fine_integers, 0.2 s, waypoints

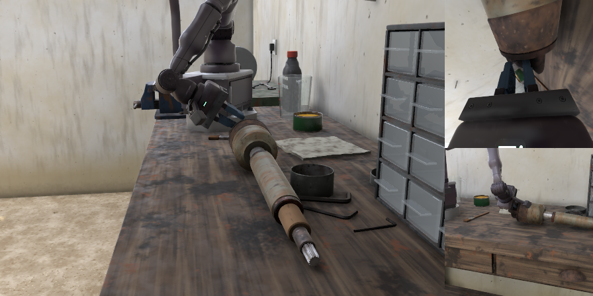R 212 -357 976, 72 46 -52, -49 -19 -85, 17. Camera 626 -1290 1169, -42 87 -25, 90 43 -2
21203,-35674,97622,-18411,11344,-5325,1730

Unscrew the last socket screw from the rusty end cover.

21495,-35558,97240,-18412,11360,-5318,1711
